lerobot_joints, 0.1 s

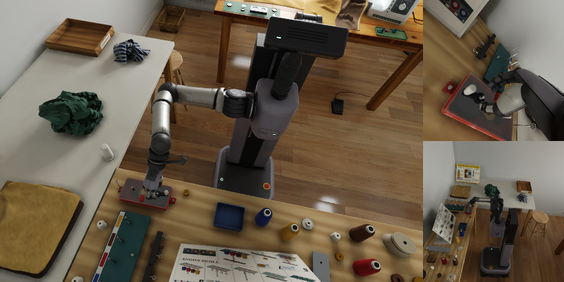R joints 113 100 77 115 -107 -69 30, 435 -404 848, 0 0 -100, 97 -23 0, 31, tips 13 18 104, 20 61 105, 5 61 106, -8 34 55. Torso joints 609. Base. Camera 761 -202 1728, -55 -3 -83, -14 99 6
{"j1.pos": 113.4, "j2.pos": 99.9, "j3.pos": 77.4, "j4.pos": 114.6, "j5.pos": -107.4, "j6.pos": -68.6, "j7.pos": 30.0, "grip.pos": 38, "thumb_x.pos": 12.7, "thumb_y.pos": 17.7, "thumb_z.pos": 104.3, "index_x.pos": 19.6, "index_y.pos": 61.0, "index_z.pos": 105.2, "middle_x.pos": 5.3, "middle_y.pos": 61.1, "middle_z.pos": 105.6, "ring_x.pos": -8.4, "ring_y.pos": 34.1, "ring_z.pos": 55.1, "t1.pos": 609.0, "forward.pos": 0.0, "left.pos": 0.0, "turn_left.pos": 0.0}

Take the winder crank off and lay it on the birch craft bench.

{"j1.pos": 112.0, "j2.pos": 100.6, "j3.pos": 75.1, "j4.pos": 114.7, "j5.pos": -108.9, "j6.pos": -65.1, "j7.pos": 30.4, "grip.pos": 38, "thumb_x.pos": 12.8, "thumb_y.pos": 17.4, "thumb_z.pos": 104.3, "index_x.pos": 19.5, "index_y.pos": 61.1, "index_z.pos": 105.2, "middle_x.pos": 5.4, "middle_y.pos": 60.6, "middle_z.pos": 105.2, "ring_x.pos": -8.4, "ring_y.pos": 34.2, "ring_z.pos": 54.5, "t1.pos": 609.0, "forward.pos": -0.1, "left.pos": -0.2, "turn_left.pos": 0.0}
